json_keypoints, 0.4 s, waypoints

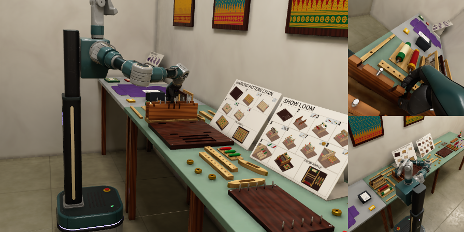R 446 -188 904, 0 0 -100, -1 100 0, 21, tips 15 28 125, 24 65 126, 6 64 126, -10 40 66, -21 39 60. Base. Camera -195 -2113 1348, 32 92 -25, 95 -32 5
{"arm": {"points": [446.3, -188.0, 1024.2, 446.7, -208.8, 904.2, 446.1, -167.4, 904.2], "thumb": [15.1, 28.4, 124.8], "index": [23.7, 65.2, 125.5], "middle": [6.0, 64.4, 125.8], "ring": [-9.7, 40.5, 66.1], "little": [-21.3, 39.0, 59.6]}, "base": [0.0, 0.0, 0.000]}

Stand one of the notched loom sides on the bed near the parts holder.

{"arm": {"points": [446.5, -188.3, 1023.6, 446.8, -198.4, 903.6, 446.5, -178.4, 903.6], "thumb": [15.1, 36.9, 124.9], "index": [23.7, 56.3, 125.5], "middle": [6.0, 54.4, 125.8], "ring": [-9.7, 40.6, 66.1], "little": [-21.3, 39.0, 60.1]}, "base": [0.0, -0.2, 0.000]}
